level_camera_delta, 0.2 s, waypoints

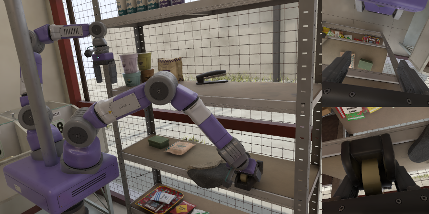R 277 545 897, 41 75 52, -78 0 63, 62. L -268 167 1190, 0 100 0, -78 0 62, 94. Camera 1345, -3 26 97, 99 11 0

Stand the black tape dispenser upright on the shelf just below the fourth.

R533504544501500499490 L500500500
